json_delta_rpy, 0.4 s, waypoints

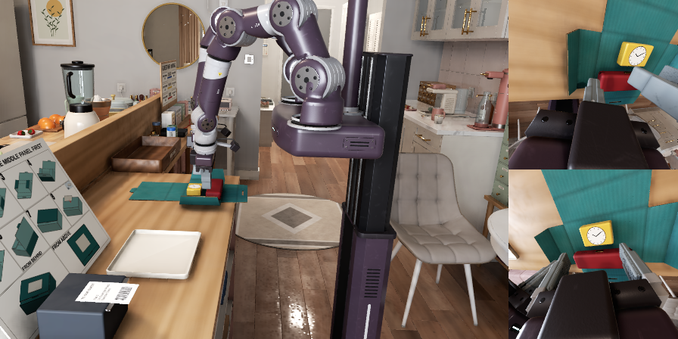R 380 -176 81, 1 25 -97, -3 -97 -25, 94. L 346 -67 69, 0 -26 -97, -3 -97 26, 0. Base. Camera 216 1204 498, -1 -96 -28, -100 0 4

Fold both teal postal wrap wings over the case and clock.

{"right": {"position": {"x": 3.7, "y": -80.7, "z": 5.1}, "rotation": {"roll": 6.5, "pitch": 0.0, "yaw": 1.5}}, "left": {"position": {"x": 0.4, "y": 43.9, "z": -3.7}, "rotation": {"roll": -9.5, "pitch": 0.2, "yaw": 1.5}}, "base": {"forward": 0.0, "left": 0.1, "turn_left": 0.0}}
